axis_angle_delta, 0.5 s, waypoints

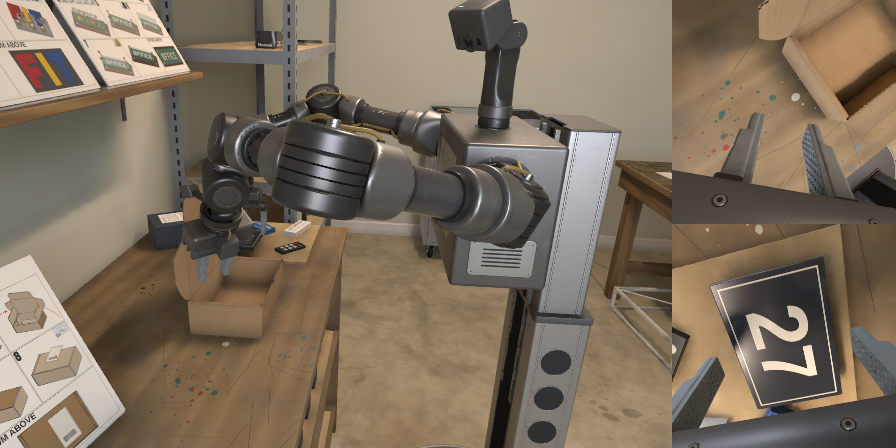R 650 -351 884, 0 0 -100, 100 -4 0, 110. L 564 218 1020, 24 -35 -91, -75 -66 5, 34. Base. Camera 292 1072 1437, 6 -94 -35, -100 -7 3

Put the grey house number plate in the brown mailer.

right position: 0.0 0.0 -2.5; gripper: 8.5
left position: 0.0 0.0 0.0
base: 0.0 0.0 0.0
